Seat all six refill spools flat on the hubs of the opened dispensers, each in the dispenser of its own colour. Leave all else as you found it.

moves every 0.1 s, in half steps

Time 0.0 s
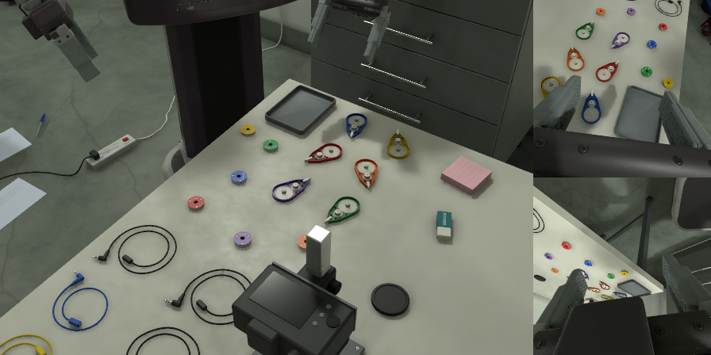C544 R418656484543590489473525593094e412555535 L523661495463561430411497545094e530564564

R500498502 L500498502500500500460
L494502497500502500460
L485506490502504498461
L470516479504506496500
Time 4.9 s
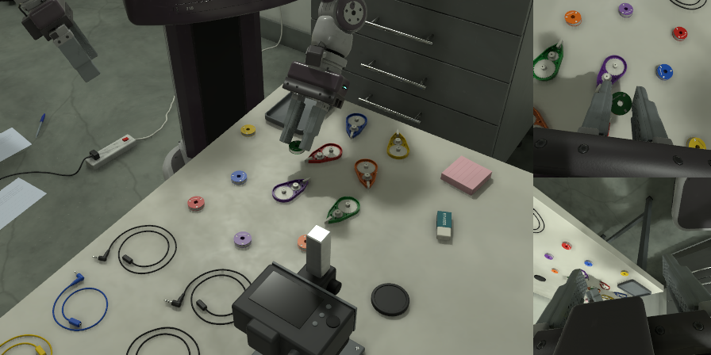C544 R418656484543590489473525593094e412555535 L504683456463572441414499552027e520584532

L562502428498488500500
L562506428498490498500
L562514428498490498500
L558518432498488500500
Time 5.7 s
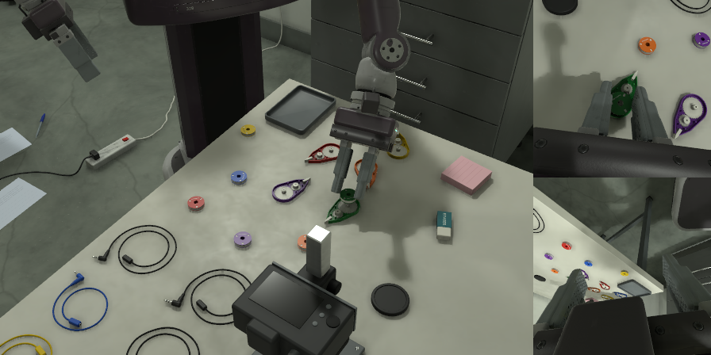C544 R418656484543590489473525593094e412555535 L522689434471572437409500541027e529598520

hold
hold
hold
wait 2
L500502500
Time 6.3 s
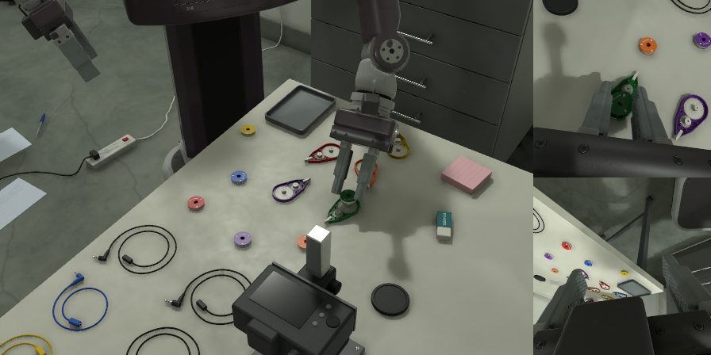C544 R418656484543590489473525593094e412555535 L522689434471572437409500541027e529599520

L500508498
L500508500
L500506500
L500506502
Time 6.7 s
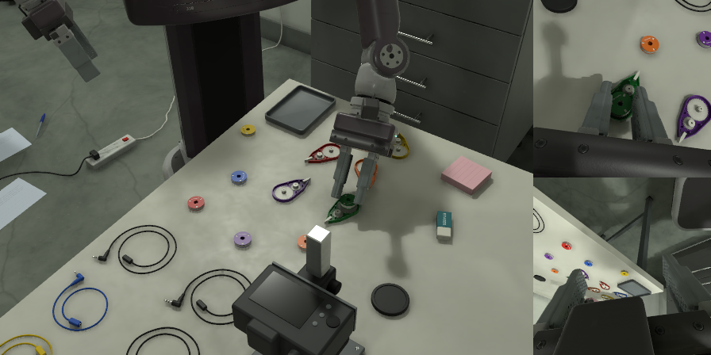C544 R418656484543590489473525593094e412555535 L522691433471572437409500541027e529601519

L500508502
hold
hold
hold
L500502504
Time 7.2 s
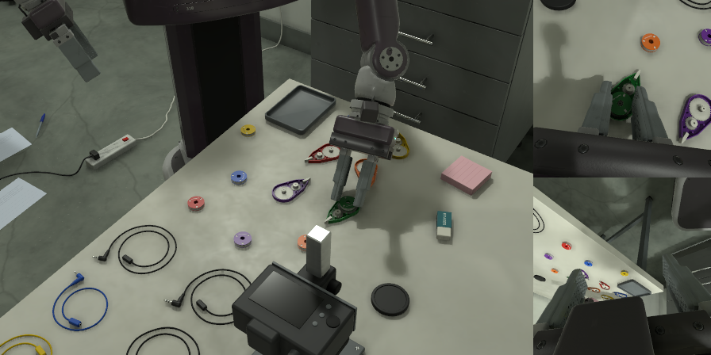C544 R418656484543590489473525593094e412555535 L522692433471572437409500541027e529602519

L500504502
hold
L502498502
hold
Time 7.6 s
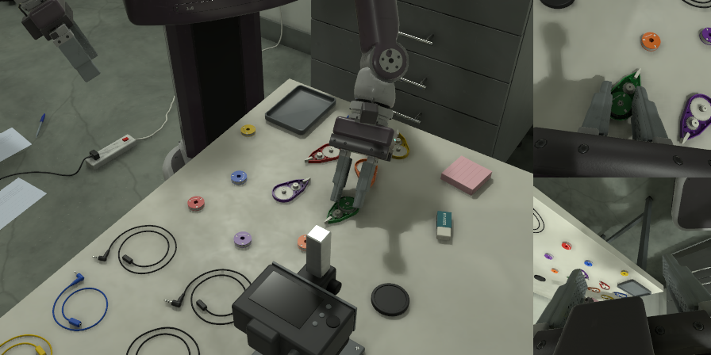C544 R418656484543590489473525593094e412555535 L522693433471572437409500541027e529602518

hold
hold
L500496502
hold
hold
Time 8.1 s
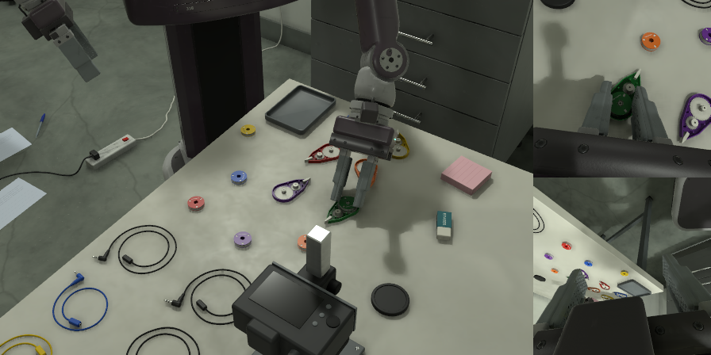C544 R418656484543590489473525593094e412555535 L522693433471572437409500541027e529602519

L500496502500500500510
L502496502500500500505
L500496502
L500484500
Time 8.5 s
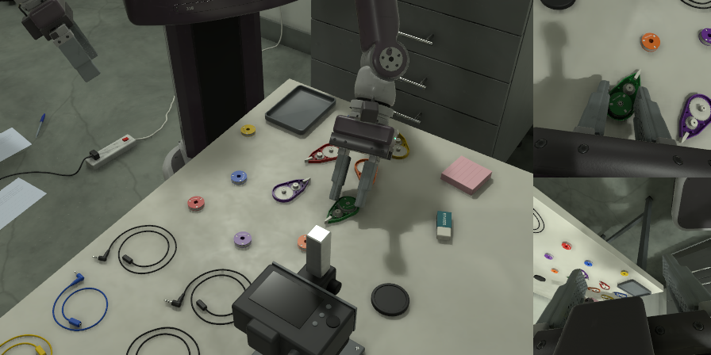C544 R418656484543590489473525593094e412555535 L522692433471572437409500541032e529602519

L494470495498502500500
L476460479
L456462459498502502508
L438478439496504502500
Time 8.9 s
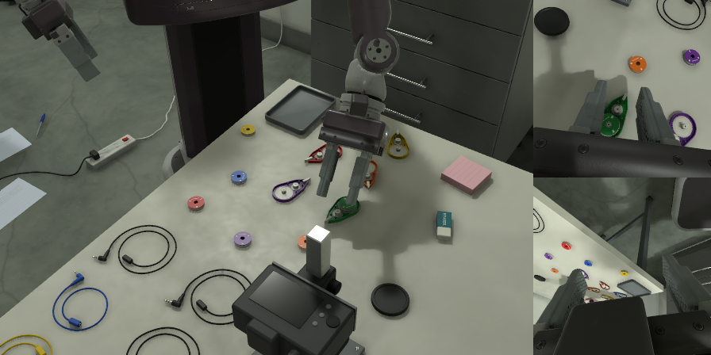C544 R418656484543590488473525593094e412555535 L516685427470571436410500543040e526599518

L433498432496504502500
L442514441
L456518457496500502500
L476514477496500502500
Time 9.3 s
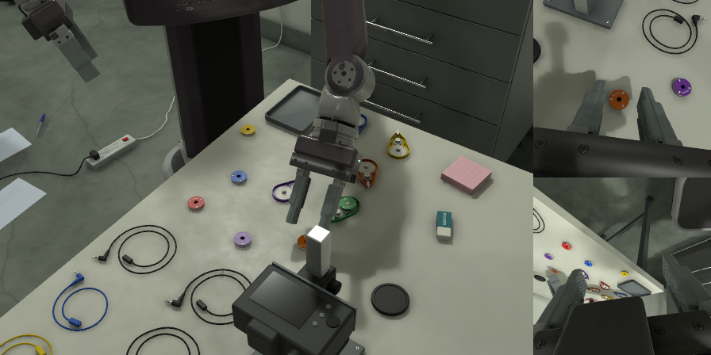C544 R418656483543590489473525593094e412555535 L505688416468570436410500544040e520610513

L491506491
hold
hold
hold
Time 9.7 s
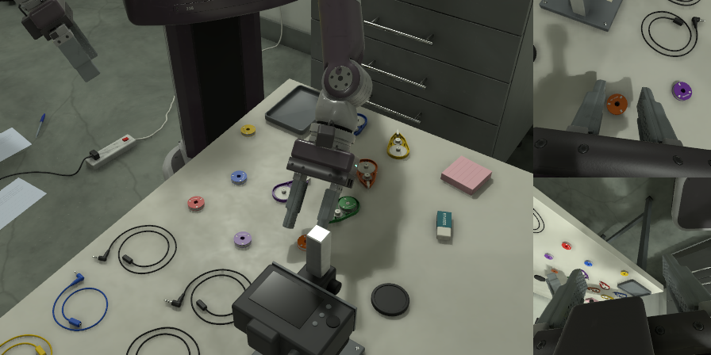C544 R418656484543590489473525593094e412555535 L504689415468569435410500544040e519613512

L502506500
L502514498
L502518498500502500500
L502516498
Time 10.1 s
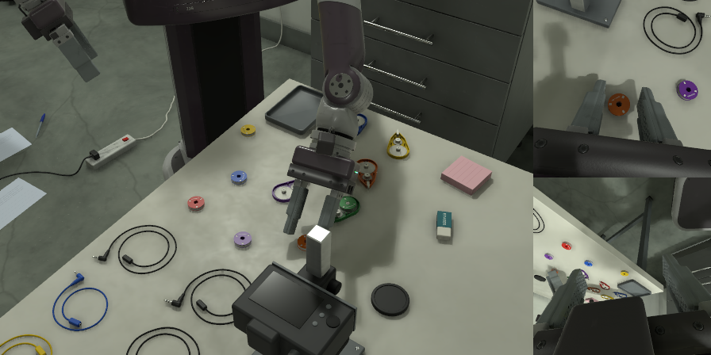C544 R418656484543590489473525593094e412555535 L504692414468569436411500545040e520616511

L502512500
L502504502
hold
L500498502
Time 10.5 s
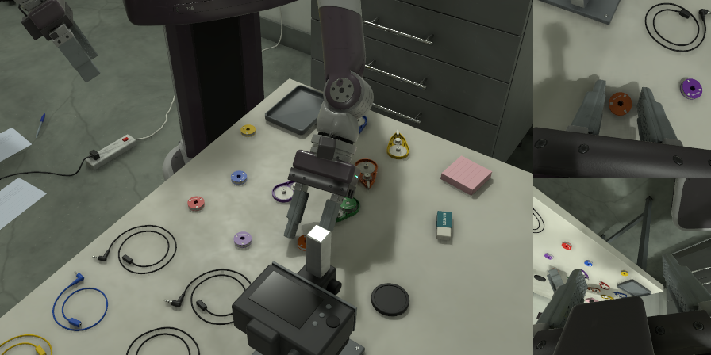C544 R418656484543590489473525593094e412555535 L504694414468569435411500545040e520617511

hold
L500498502500500502460
hold
hold
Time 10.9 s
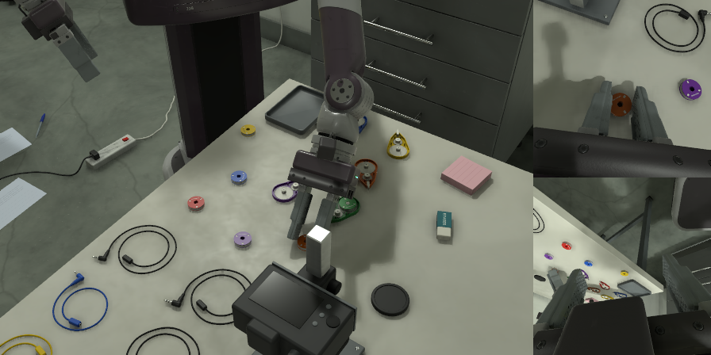C544 R418656484543590489473525593094e412555535 L504694414467569435411500545027e520618511

hold
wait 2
L504486504500498500500
L505472509500494500500
L514458524500492500500
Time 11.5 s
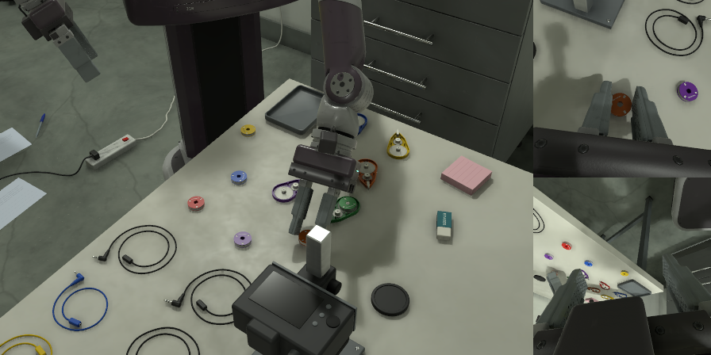C544 R418656484543590489473525593094e412555535 L505690415469569434409500542027e520615512

L524452541500490500500
L540458561500490500500
L550472576502490498500
L555488583502490500500
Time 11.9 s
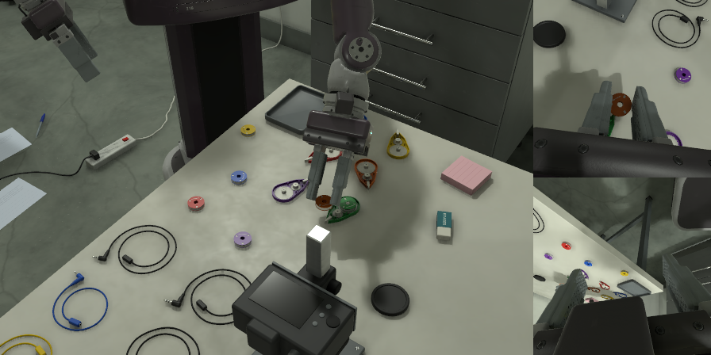C544 R418656484543590489473525593094e412555535 L513683427474569432406500535027e522599518

L555498585502490500500
L555506585502490500500
L555512583502490500500
L554518580502490500500
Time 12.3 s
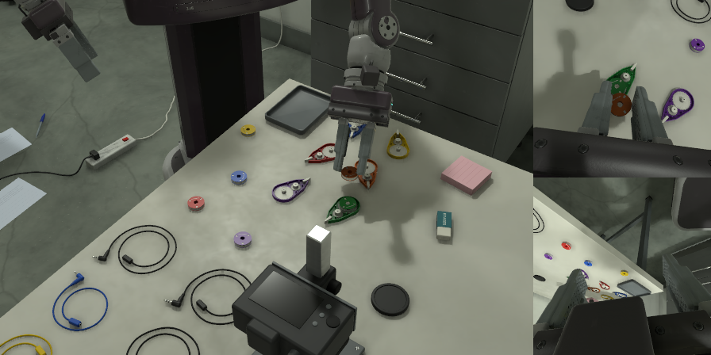C544 R418656484543590489473525593094e412555535 L525684444479569430404500528027e527592528

L550524576500492500500e525492531
L540526561500492500500e520498518
L529524543500492500500
L517516526
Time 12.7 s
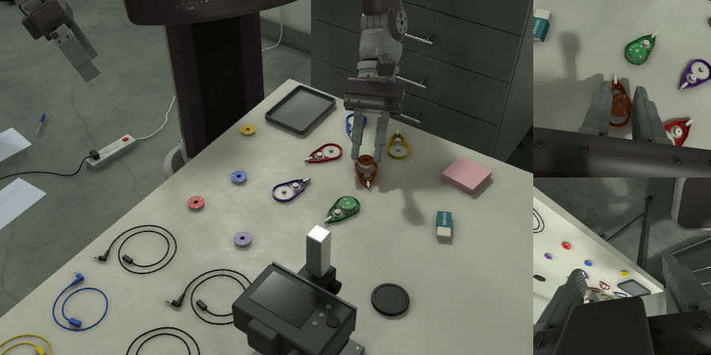C544 R418656484543590489473525593094e412555535 L532689455483569429403500523027e531591533

hold
L502500504
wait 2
L503492508
L504488515
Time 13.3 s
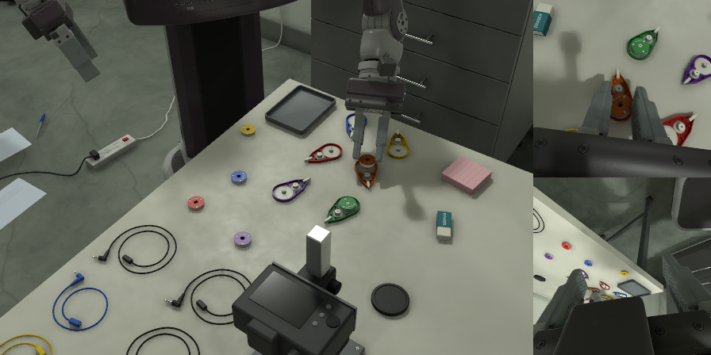C544 R418656484543590489473525593094e412555535 L533689456484569429403500523027e532591533

L505490525
L507496531
L505498525
hold
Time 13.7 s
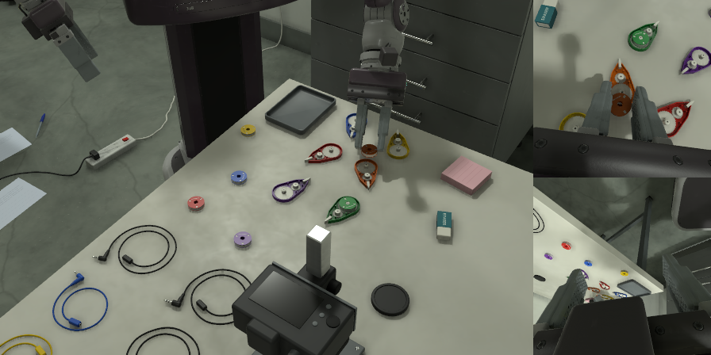C544 R418656484543590489473525593094e412555535 L534688461484569429403500522027e533589536

hold
L500500502
hold
hold
L498504498
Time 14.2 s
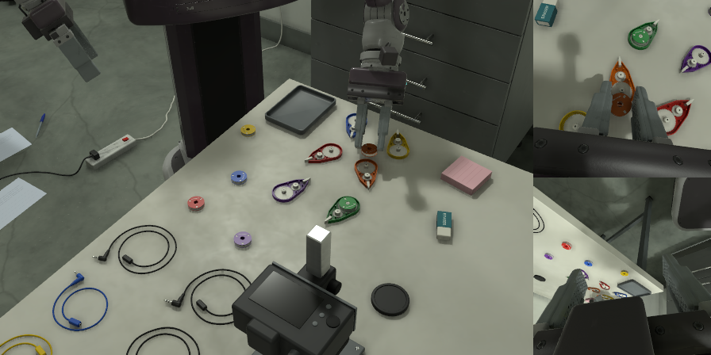C544 R418656484543590489473525593094e412555535 L534688461484569429403500523027e533589536

L497510492
L494508479
L491502473
L492498479
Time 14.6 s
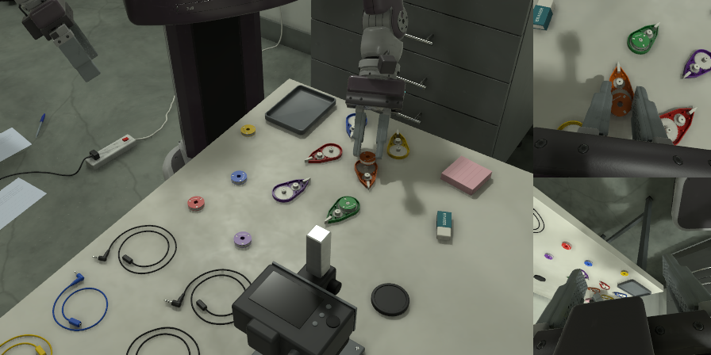C544 R418656484543590489473525593094e412555535 L533690457483569429403500523027e532591534

hold
L500496500500498500500
hold
hold
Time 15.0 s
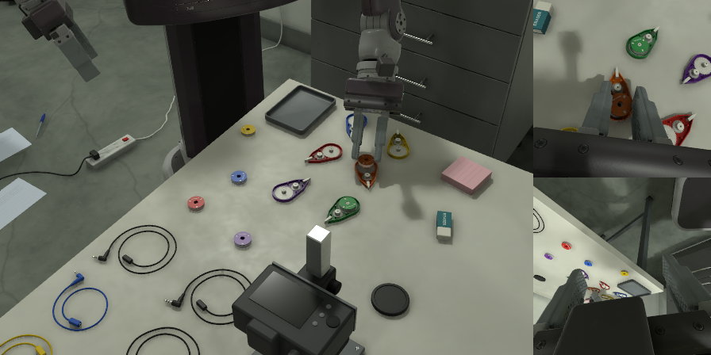C544 R418656484543590489473525593094e412555535 L532690456484569429402500522027e531591533

hold
L503494508
L504488515
L505490525
L507494531
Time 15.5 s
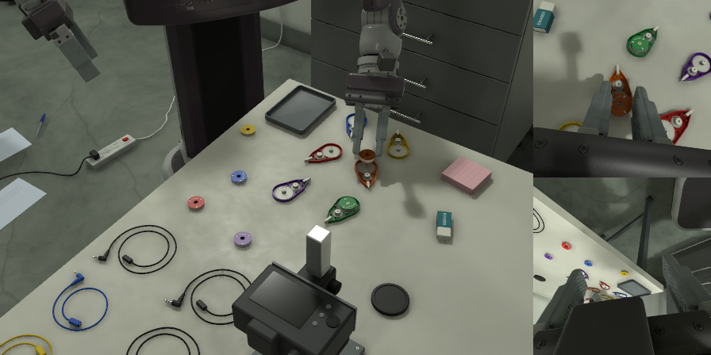C544 R418656484543590489473525593094e412555535 L533688458484569429402500522027e532589535

L505498525
L503500512
L502500504
hold
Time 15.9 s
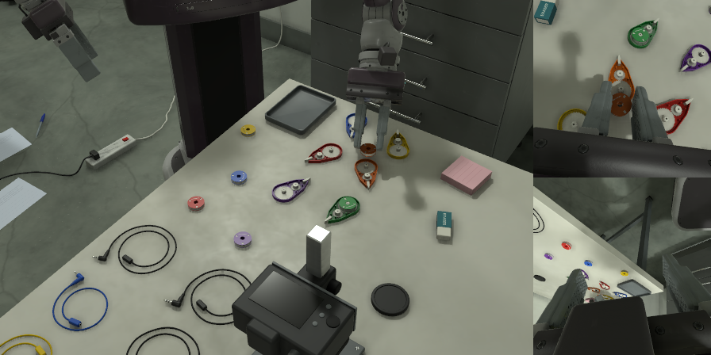C544 R418656484543590489473525593094e412555535 L534688462484569430402500522027e532589536

hold
L498502496
L497508488
L494508477
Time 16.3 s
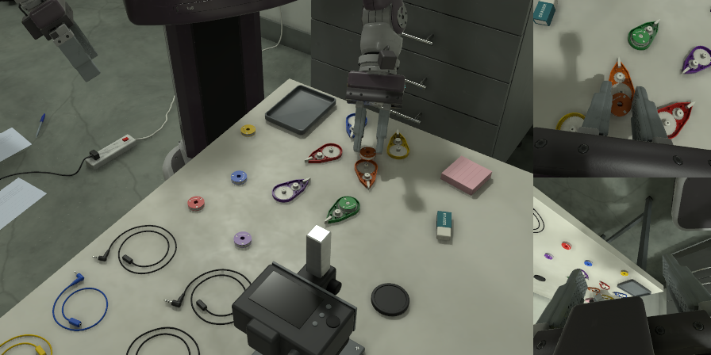C544 R418656484543590489473525593094e412555535 L534690460484569430402500522027e532590535

L493502471
L494498479
L499496492
hold
hold
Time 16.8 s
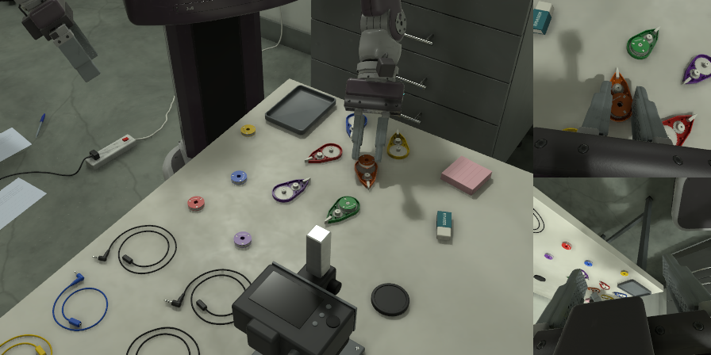C544 R418656484543590489473525593094e412555535 L533690456484569429402500522027e532591533

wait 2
L500500500
L500502500
L500506502
L500506502
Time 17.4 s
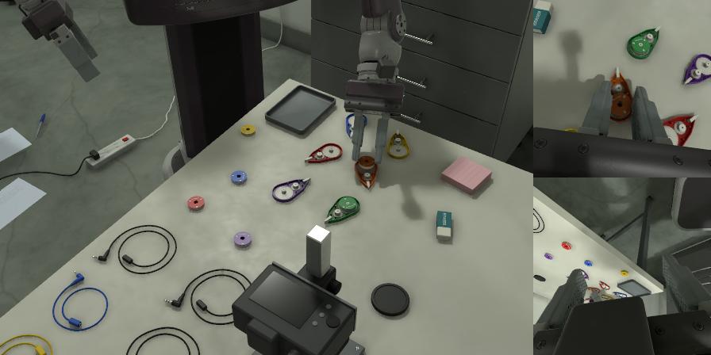C544 R418656484543590489473525593094e412555535 L533691456484569430402500522027e532592533

L500506502
hold
hold
hold
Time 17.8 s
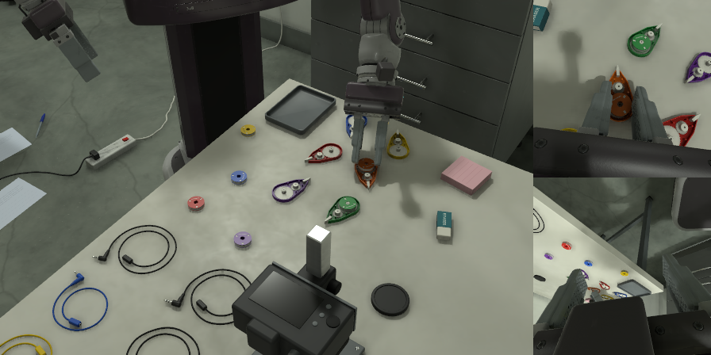C544 R418656484543590489473525593094e412555535 L533692456484569430402500522027e532593532

L502502502
L502506502
hold
L500498502
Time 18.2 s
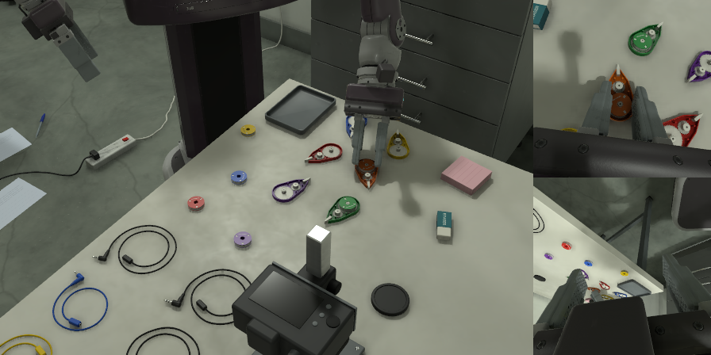C544 R418656484543590489473525593094e412555535 L533693456484569429402500522027e532593532

hold
hold
hold
L500498502500500500510
L500498502500500500505
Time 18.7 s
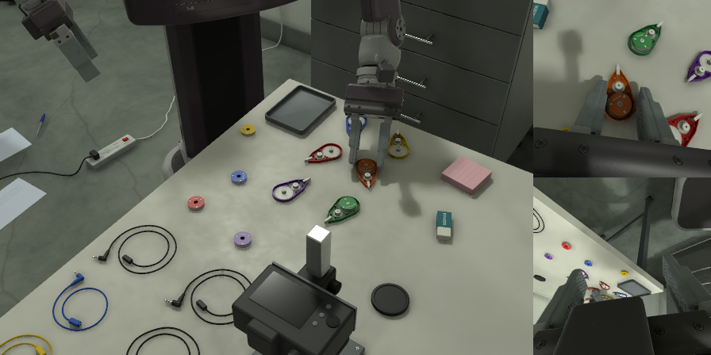C544 R418656484543590489473525593094e412555535 L533693456484569430402500522037e532593532

hold
hold
L500492500
L496478500500502500500
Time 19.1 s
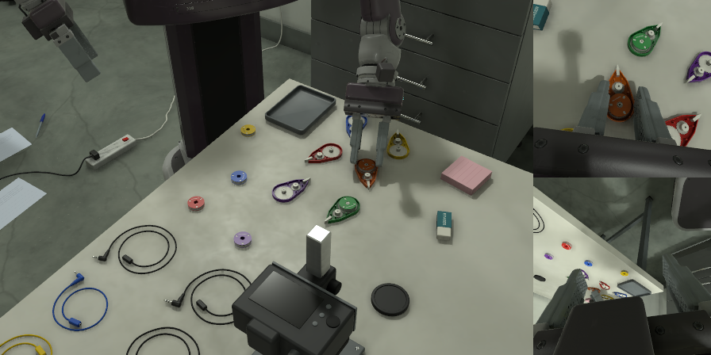C544 R418656484543590489473525593094e412555535 L533692455484569430402500522032e532593532

L485466490500506500500
L466458478498508500500
L446462462498510500509
L431470450500510500500
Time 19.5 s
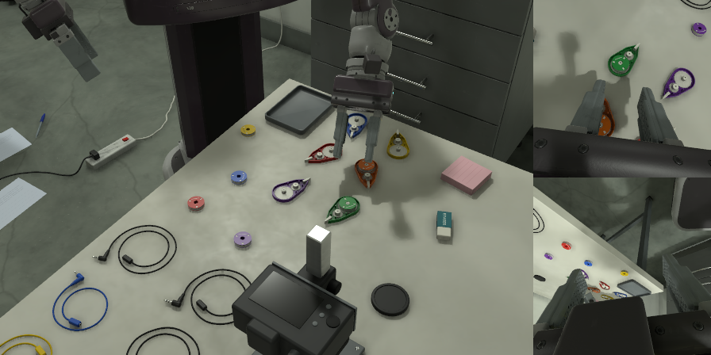C544 R418656484543590489473525593094e412555535 L524684449480569430404500528041e528589532

L422482443500510500500
L418488441498510500500
L418494441498510502500
L418498443498510502500
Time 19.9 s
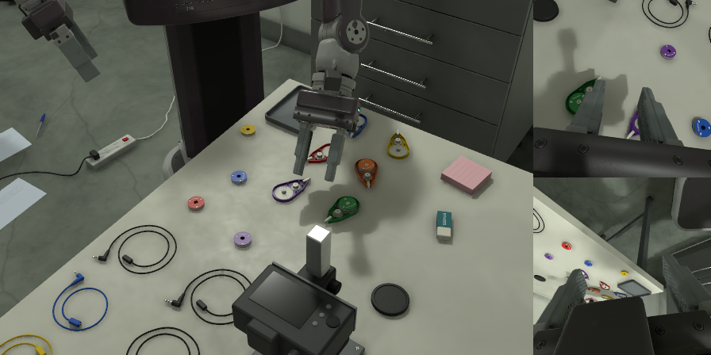C544 R418656484543590489473525593094e412555535 L507683437475569432406500535041e520592525

L420504443498510500500
L420506443498510500500
L420510443500510502500
L422516443500510502500
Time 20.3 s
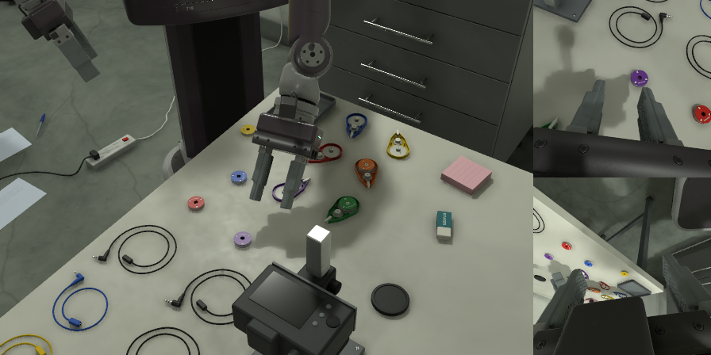C544 R418656484543590488473525593094e412555535 L490685425470569434409500541041e512599518

L433518450498510500500
L450518462498508500500
L469512474498506502500
L483506488
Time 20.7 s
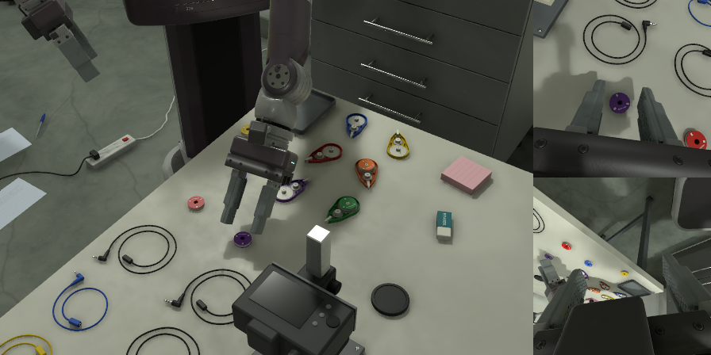C544 R418656484543590489473525593094e412555535 L480689417466569436411500546041e506610513

L494500495
hold
hold
hold
L502506502
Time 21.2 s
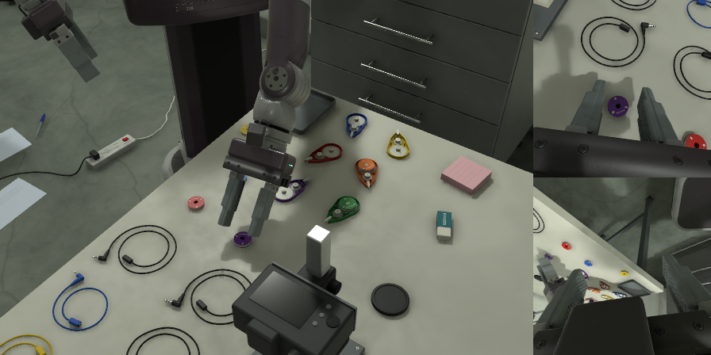C544 R418656484543590489473525593094e412555535 L480689417466568435411500546041e506611512

L502514502
L502520502
L502518502
L502512502
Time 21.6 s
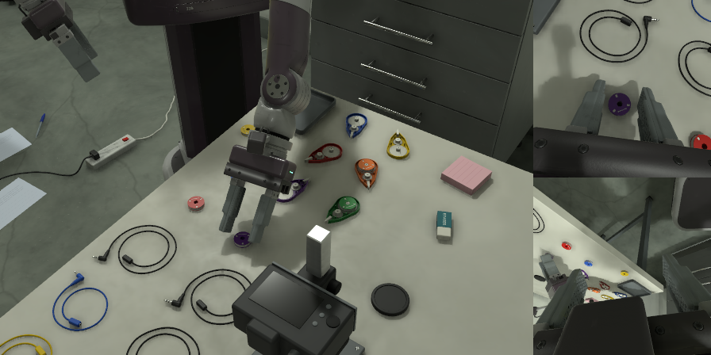C544 R418656484543590489473525593094e412555535 L480693417466569436411500546041e506614512

L502504502
hold
hold
hold
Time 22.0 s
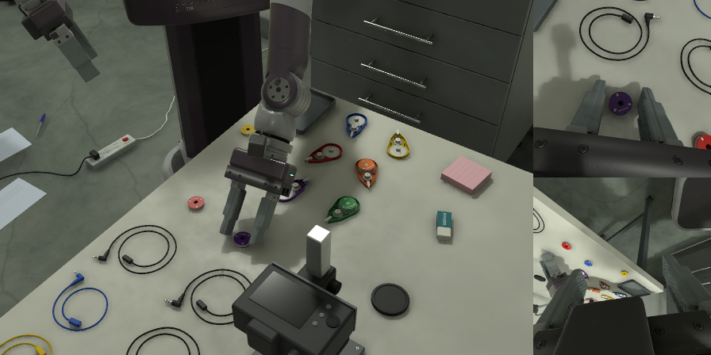C544 R418656484543590489473525593094e412555535 L480694417466568435411500546041e506615512

L502496502498500500460
hold
L502498502500500500500
hold
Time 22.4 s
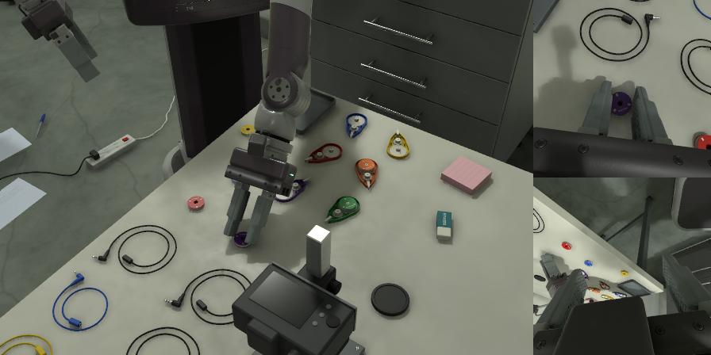C544 R418656484543590489473525593094e412555535 L480694417466568435411500546027e506615512

hold
hold
L502484504500504500500
L503470508500510500500
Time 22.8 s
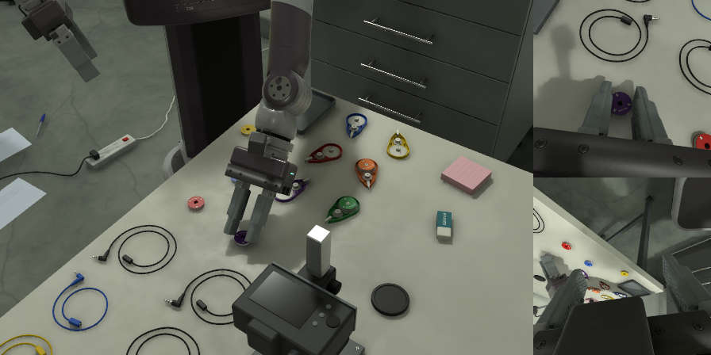C544 R418656484543590489473525593094e412555535 L480692417465568436412500548027e506615512

L512458523500514500500
L523454543500516500500
L539466565500516500500
L548484580502518500500
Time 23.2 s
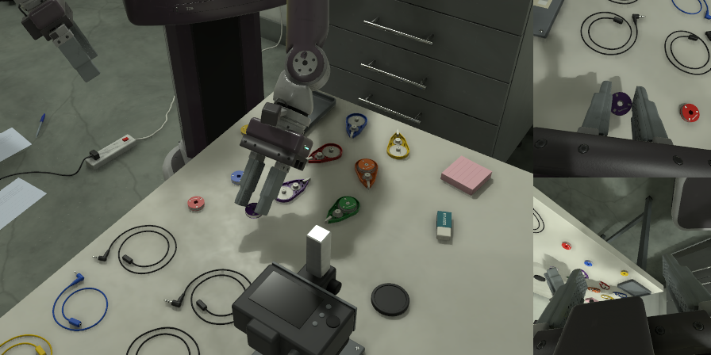C544 R418656484543590489473525593094e412555535 L486685426459568439418501557027e511603515

L551504586502518500500
L549516582502518500500
L539524565502516500500
L527524547502512500500
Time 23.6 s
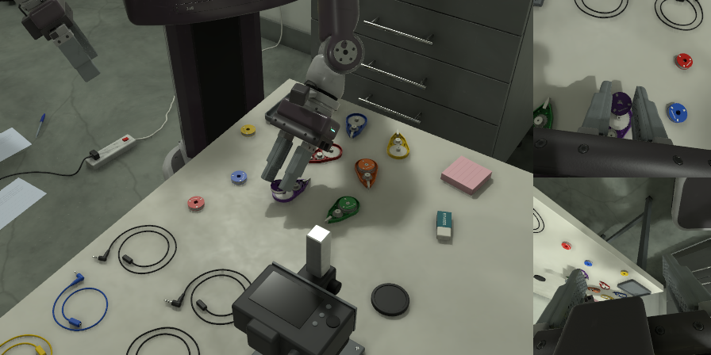C544 R418656484543590489473525593094e412555535 L495688440452568445425500566027e519596519

L515518528500508500500
L509508513
hold
hold
hold
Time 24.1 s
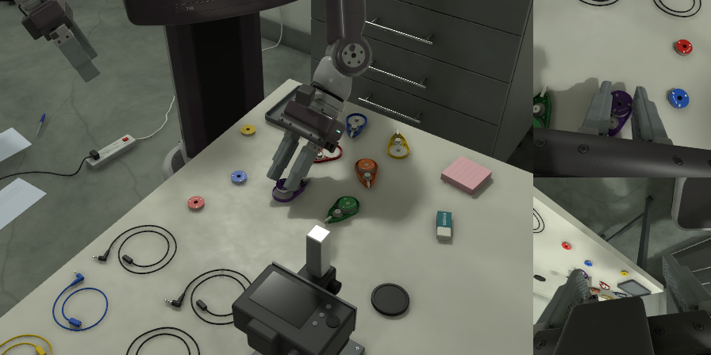C544 R418656484543590489473525593094e412555535 L496690443451568446427500568027e521597519

L500502502
L500504502
L500506502
L500506502
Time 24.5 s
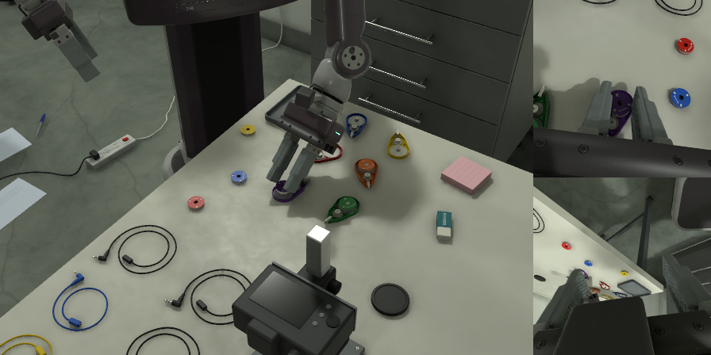C544 R418656484543590489473525593094e412555535 L496691443451568446427500568027e521598519

L500508502
L500506502
L502502502
hold
hold
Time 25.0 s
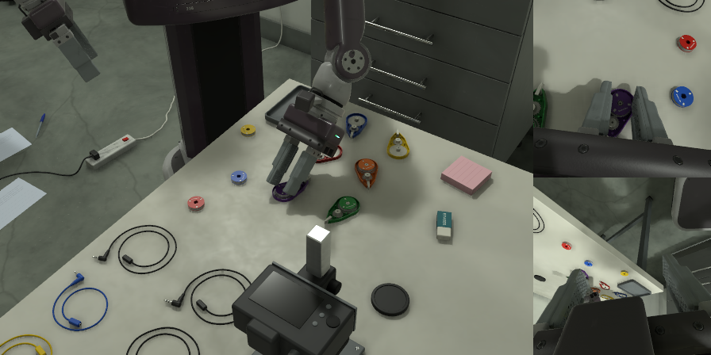C544 R418656484543590489473525593094e412555535 L496692443451568446427500568027e521599518

hold
L500502502
L500506502
hold
L502500502
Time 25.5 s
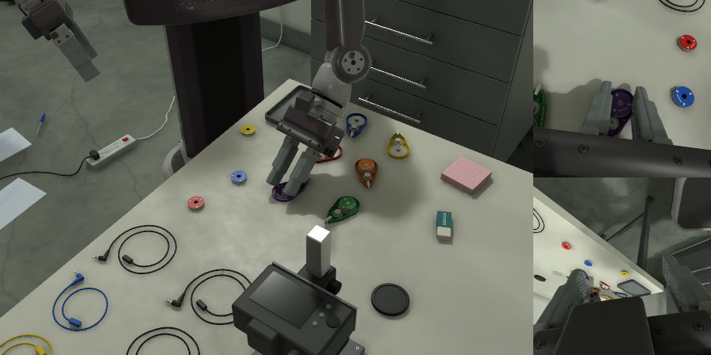C544 R418656484543590489473525593094e412555535 L496693443450568446427500568027e521599518

hold
hold
L502498502
L502496502
hold
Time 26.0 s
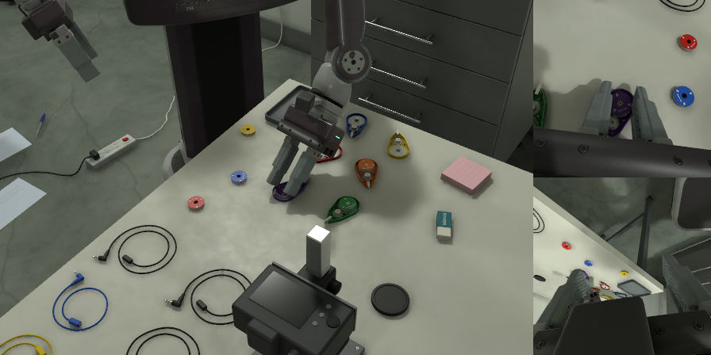C544 R418656484543590489473525593094e412555535 L496692443451568446427500568027e521599518

L500496502500500500510
L500498502500500500505
hold
hold
L500494502
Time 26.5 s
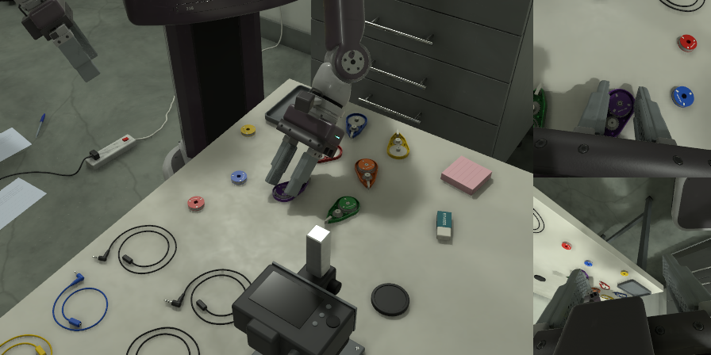C544 R418656484543590489473525593094e412555535 L496692443451568446427500568032e521599518

L498482502
L492470501502502500500
L468462498502506498500
L440460495502506498508
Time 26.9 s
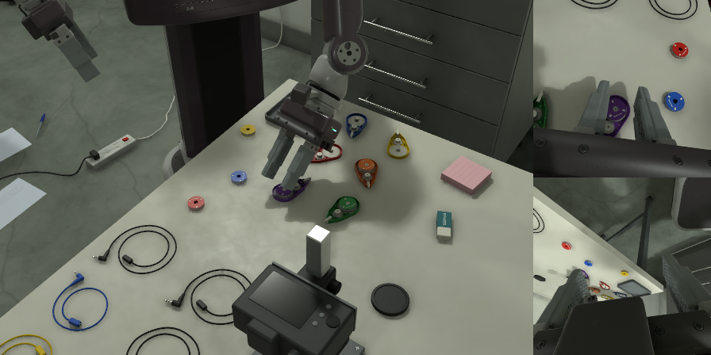C544 R418656484543590489473525593094e412555535 L493688442450569448428500569032e519596519

L415470491502506498500
L399488489502506498500
L393504486500506498500
L399514487500506500500
